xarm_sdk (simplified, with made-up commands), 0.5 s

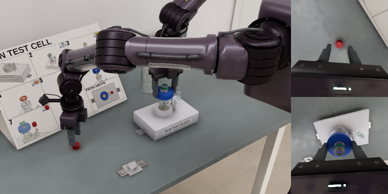R 440 21 144, 0 0 -100, -40 -92 1, 65. L 585 322 48, 0 0 -100, 52 -85 0, 45. Base. Camera -165 915 844, 51 -66 -56, -78 -63 3
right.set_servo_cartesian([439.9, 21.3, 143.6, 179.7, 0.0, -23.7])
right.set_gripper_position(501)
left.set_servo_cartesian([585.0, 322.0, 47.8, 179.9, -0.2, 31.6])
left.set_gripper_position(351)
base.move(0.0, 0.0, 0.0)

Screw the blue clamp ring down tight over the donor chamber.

right.set_servo_cartesian([439.8, 20.3, 139.3, 180.0, -0.2, -67.8])
right.set_gripper_position(425)
left.set_servo_cartesian([585.0, 322.1, 47.8, 179.9, -0.2, 31.6])
base.move(0.0, 0.1, 0.0)
